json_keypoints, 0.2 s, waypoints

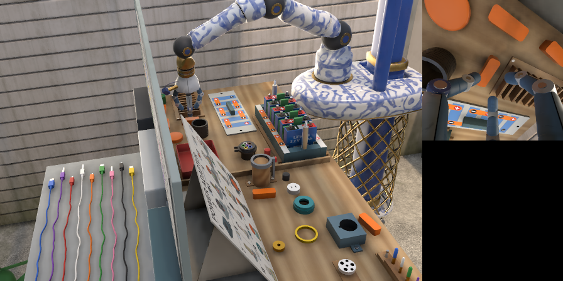R 650 88 60, 0 -12 -99, -5 -99 12, 43, tips 0 -30 146, 26 15 147, -25 15 146. Base. Camera 785 1513 838, -12 -83 -54, -98 18 -5
{"arm": {"points": [650.9, 103.0, 178.9, 651.9, 119.6, 55.9, 649.0, 56.9, 63.7], "thumb": [0.0, -29.5, 146.4], "index": [25.7, 15.1, 146.6], "middle": [-25.4, 15.0, 146.2]}, "base": [0.0, 0.0, 0.000]}

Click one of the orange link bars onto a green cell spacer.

{"arm": {"points": [650.8, 103.6, 173.6, 651.9, 120.3, 50.6, 648.9, 57.3, 58.4], "thumb": [0.0, -29.5, 146.7], "index": [25.1, 14.6, 146.5], "middle": [-24.8, 14.8, 146.3]}, "base": [-0.1, -0.1, 0.000]}
